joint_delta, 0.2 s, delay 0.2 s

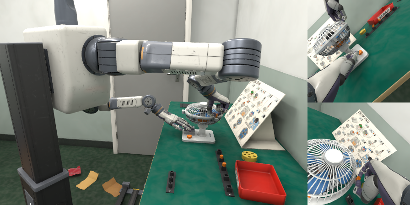R joints 89 68 -109 117 38 -69 92, 527 -349 1019, 5 -3 -100, 89 -45 6, 2, tips 18 35 105, 18 58 108, 6 45 63, -10 43 56, -22 41 51. L joints 33 8 -57 82 44 -48 -17, 502 -125 873, 9 -16 -98, -39 90 -18, 30, tips 56 -104 74, 27 -143 97, 4 -155 100, -18 -145 98, -40 -122 85. Torso joints 811. Base. Camera -334 -716 1356, 72 63 -29, 65 -76 -1

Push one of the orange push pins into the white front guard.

R484491495481492516505498t503522487i505478485r500500500l500500501 L525471480433499441507485t500500500i499510510m502530523r500498495l500499500 T498 B500500500
